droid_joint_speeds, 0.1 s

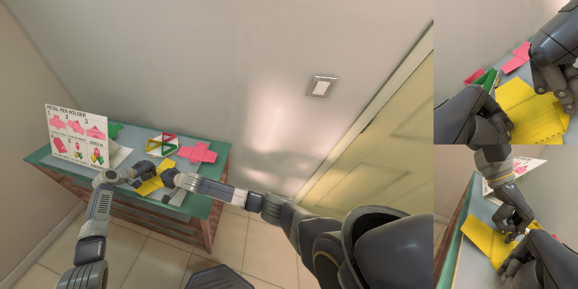R joints 9 39 -71 70 16 -31 31, 540 129 30, 20 28 -94, 75 57 33, 0, tips 21 44 81, 17 46 124, 6 43 74, -10 40 66, -22 39 59. L joints 31 33 -31 62 56 -56 -50, 618 192 25, 16 -20 -97, -79 56 -25, 0, tips 21 -44 80, 17 -48 124, 6 -43 75, -10 -40 66, -22 -39 59. Torso joints 590. Base. Camera 111 -19 676, 70 -17 -70, -23 -97 0

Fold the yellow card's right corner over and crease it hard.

[0.01, -0.04, 0.00, 0.00, -0.03, 0.02, 0.00, 1.00, 0.000, 0.000, 0.000, 0.000, 0.000, 0.000, 0.000, 0.000, 0.000, 0.000, 0.000, 0.000, 0.000, 0.000, 0.000, 0.00, 0.00, 0.00, 0.00, 0.00, 0.00, 0.00, 1.00, 0.000, 0.000, 0.000, 0.000, 0.000, 0.000, 0.000, 0.000, 0.000, 0.000, 0.000, 0.000, 0.000, 0.000, 0.000, 0.000, 0.000, 0.000, 0.00]
